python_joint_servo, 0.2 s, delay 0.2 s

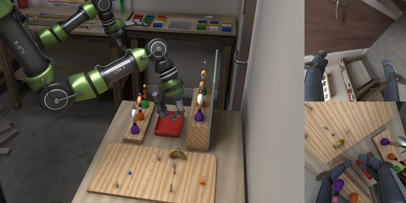R joints 2 13 96 -31 -90 -125, 566 -284 143, -3 7 -100, -46 89 7, 16, tips 0 -17 146, 12 16 147, -12 16 147. L joints 0 9 109 0 -102 0, 642 221 226, 83 0 -56, -56 0 -83, 126, tips 0 75 145, 12 -74 147, -12 -74 147. Torso joints 778. Base. Camera 126 -1176 826, 33 78 -53, 92 -40 -1
right.servo_j([0.034, 0.235, 1.678, -0.536, -1.574, -2.174])
right.gripper.move(0.016)
right.move_thumb(0.000, -0.017, 0.146)
right.move_index(0.012, 0.016, 0.147)
right.move_middle(-0.012, 0.016, 0.147)
left.servo_j([0.001, 0.152, 1.910, 0.002, -1.785, -0.003])
left.gripper.move(0.126)
left.move_thumb(0.000, 0.075, 0.145)
left.move_index(0.012, -0.074, 0.147)
left.move_middle(-0.012, -0.074, 0.147)
torso.move(0.778)
base.move(0.000, 0.000, 0.000)

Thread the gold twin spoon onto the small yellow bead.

right.servo_j([0.133, 0.290, 1.472, -0.598, -1.559, -1.915])
right.gripper.move(0.017)
right.move_index(0.012, 0.017, 0.147)
